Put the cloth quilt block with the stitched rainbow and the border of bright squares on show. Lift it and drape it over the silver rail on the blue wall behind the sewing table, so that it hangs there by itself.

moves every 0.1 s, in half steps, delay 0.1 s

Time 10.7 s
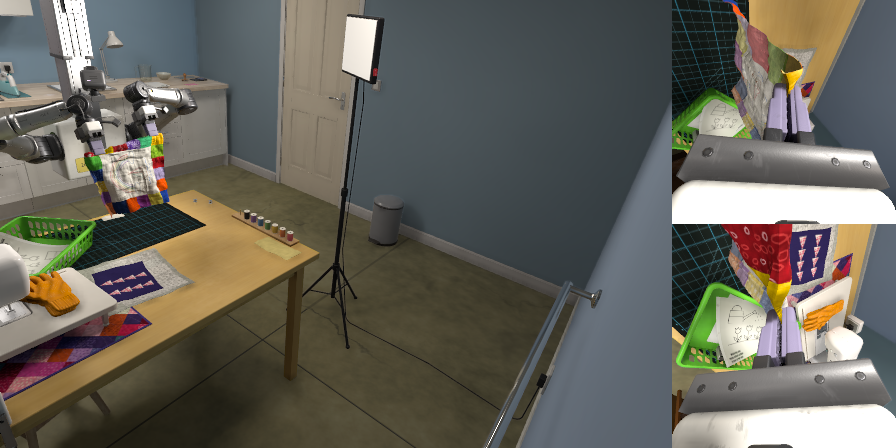C527 R293639619539587470569451446002e203627604 L326631662539587469567450445002e330613752

L501496502
L503500503500498500500
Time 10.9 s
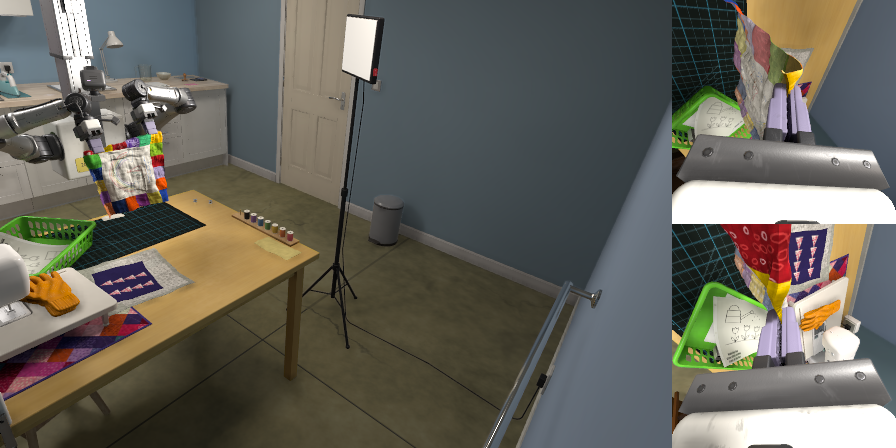C527 R293639618539587470569451447002e203627604 L326630662540586469568450446002e329613752

hold
hold
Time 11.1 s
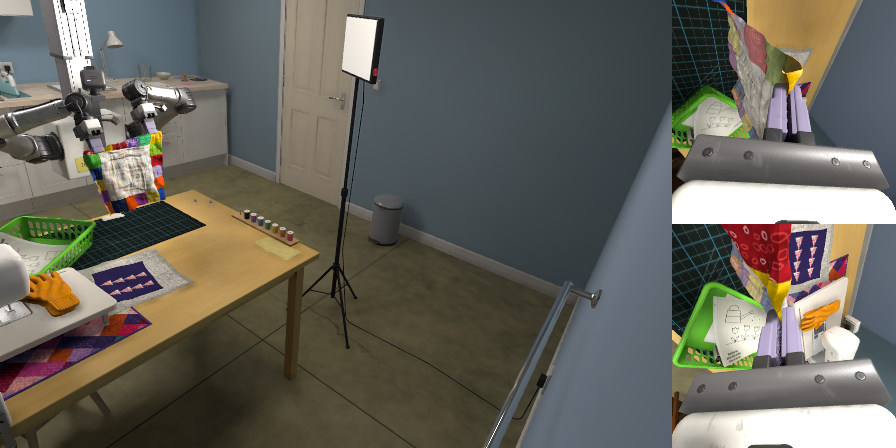C527 R293638618539587470569451447002e203627604 L326630662540586469568450447002e329613752

hold
hold
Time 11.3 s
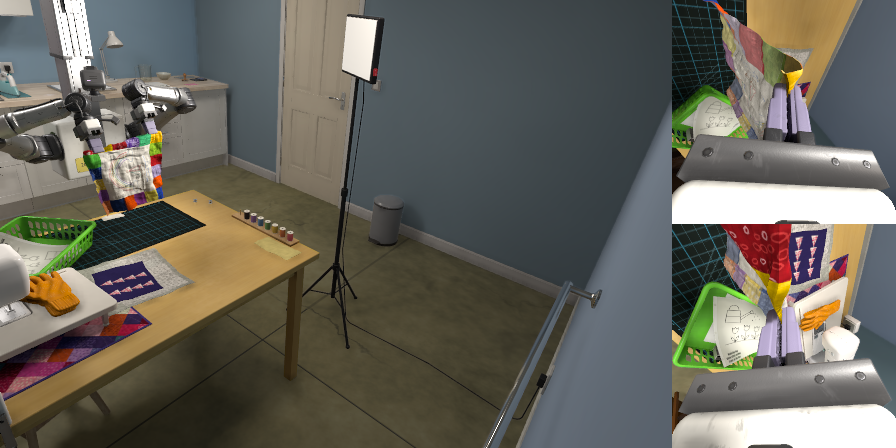C527 R293638618539587470569451447002e203627604 L326630662540586469568450447002e329613752

R499500498 L504500502
R499494498e500490500 L504492502e498488504
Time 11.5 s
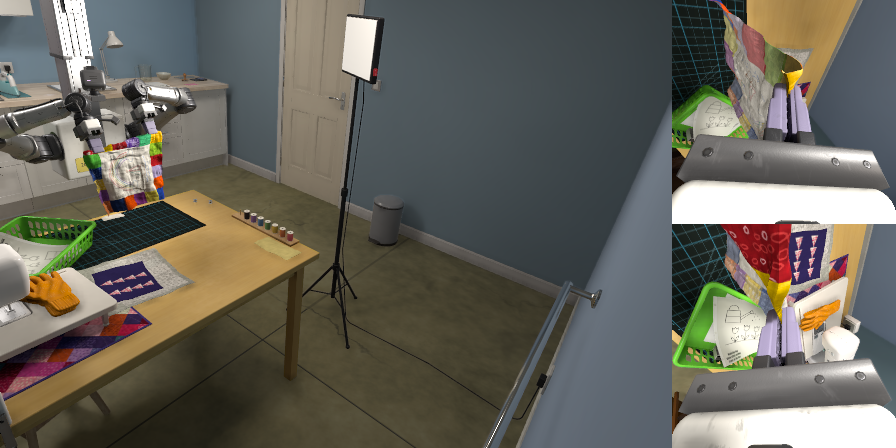C527 R293638618539587470569451447002e203627604 L326630662540586469568450447002e329613752

R499486498e500482500 L501484502e498478504
R500478497e499474498 L501476502e500472503
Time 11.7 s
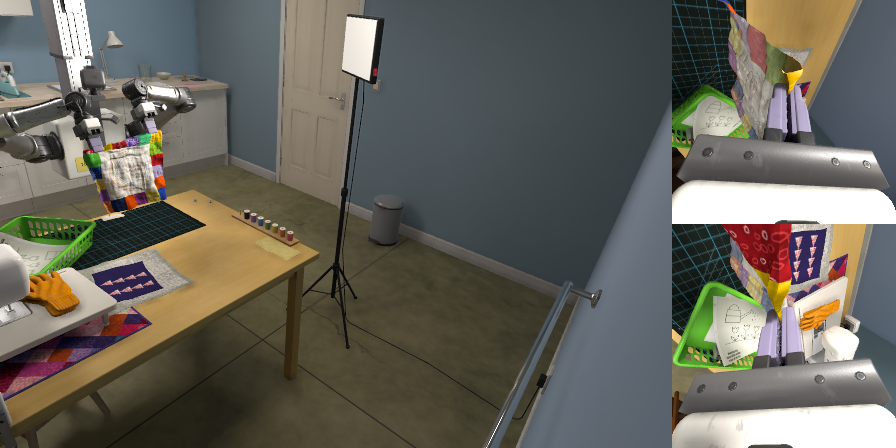C527 R293637618539587470569451447002e203626605 L326628662540586469568450447002e329612752

R499472498e499468498 L504470502e501468502
R499464498e500460500 L504462502e501460502
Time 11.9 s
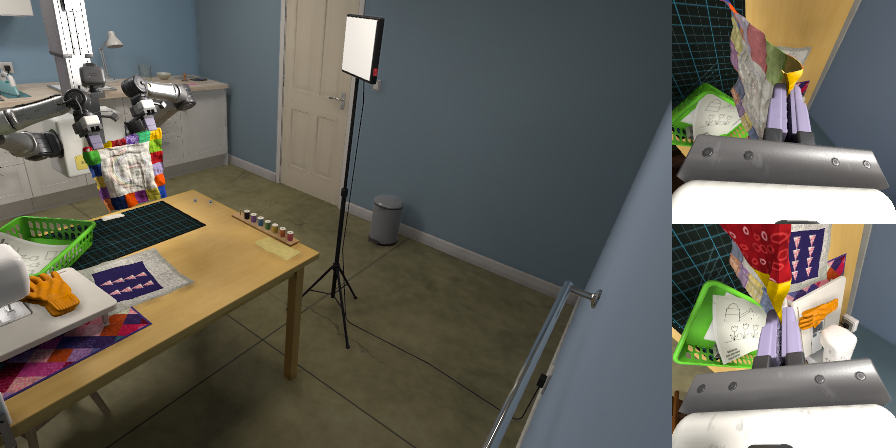C527 R293634618539587470569451447002e203624605 L326625662540586469568450447002e329609752

R499456498e500456500 L504456502e501456502
R499450498e501452502 L504450502e498454501
